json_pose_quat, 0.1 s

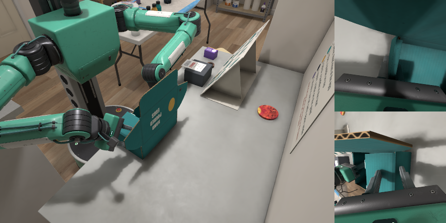R 585 -244 96, 24 62 -74, 18 -78 -60, 44. L 584 -26 22, 29 0 -96, 1 -100 0, 9. Base. Camera 965 -535 689, -42 56 -71, 81 59 -1
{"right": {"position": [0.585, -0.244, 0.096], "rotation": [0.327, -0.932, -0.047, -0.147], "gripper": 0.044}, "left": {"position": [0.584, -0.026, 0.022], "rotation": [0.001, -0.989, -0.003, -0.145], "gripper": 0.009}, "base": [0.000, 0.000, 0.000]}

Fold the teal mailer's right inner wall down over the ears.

{"right": {"position": [0.586, -0.243, 0.092], "rotation": [0.325, -0.933, -0.049, -0.146]}, "left": {"position": [0.586, -0.026, 0.008], "rotation": [0.001, -0.989, -0.005, -0.146], "gripper": 0.000}}
